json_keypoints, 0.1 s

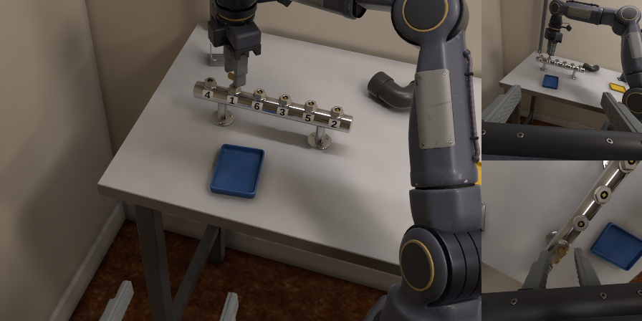R 472 -495 122, 0 0 -100, -65 76 0, 34. L 360 46 255, 9 -98 -18, -98 -12 13, 110. Camera 185 394 894, 20 -65 -73, -95 -31 2
{"right": {"points": [471.8, -495.1, 241.6, 489.2, -515.2, 121.6, 454.1, -474.5, 121.7]}, "left": {"points": [349.3, 163.8, 276.8, 296.3, 38.7, 263.2, 424.3, 53.9, 246.6]}}

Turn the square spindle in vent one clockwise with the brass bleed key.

{"right": {"points": [471.7, -494.9, 241.5, 497.3, -503.6, 121.6, 446.4, -486.3, 121.5]}, "left": {"points": [349.2, 163.8, 276.7, 296.2, 38.7, 263.2, 424.2, 53.8, 246.7]}}
